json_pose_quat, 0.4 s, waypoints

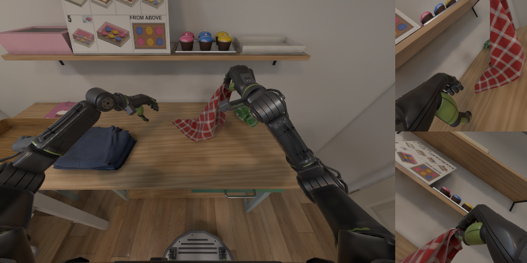R 593 -111 1193, 77 18 -61, 60 13 79, 0, tips 15 40 125, 19 53 126, 5 51 127, -12 47 121, -28 49 109. L 603 224 1035, 24 -14 -96, -82 50 -28, 55, tips 15 -12 124, 21 -82 126, 4 -82 125, -12 -82 122, -28 -84 109. Base. Head 0 46. Camera 105 2 1431, 70 0 -72, 0 -100 0
{"right": {"position": [0.593, -0.111, 1.193], "rotation": [0.272, 0.562, 0.701, 0.344], "gripper": 0.000, "thumb": [0.015, 0.040, 0.125], "index": [0.019, 0.053, 0.126], "middle": [0.005, 0.051, 0.127], "ring": [-0.012, 0.047, 0.121], "little": [-0.028, 0.049, 0.109]}, "left": {"position": [0.603, 0.224, 1.035], "rotation": [0.070, -0.486, 0.863, -0.122], "gripper": 0.055, "thumb": [0.015, -0.012, 0.124], "index": [0.021, -0.082, 0.126], "middle": [0.004, -0.082, 0.125], "ring": [-0.012, -0.082, 0.122], "little": [-0.028, -0.084, 0.109]}, "base": [0.000, 0.000, 0.000], "head": [0.001, 0.799]}

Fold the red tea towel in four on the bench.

{"right": {"position": [0.590, -0.086, 1.193], "rotation": [0.271, 0.559, 0.704, 0.345], "thumb": [0.020, 0.076, 0.106], "index": [0.020, 0.033, 0.116], "middle": [0.005, 0.038, 0.120], "little": [-0.028, 0.050, 0.109]}, "left": {"position": [0.603, 0.223, 1.036], "rotation": [0.071, -0.486, 0.863, -0.122], "thumb": [0.015, -0.011, 0.124], "index": [0.021, -0.081, 0.125], "middle": [0.004, -0.083, 0.125], "little": [-0.027, -0.083, 0.109]}, "base": [0.003, -0.019, -0.006]}
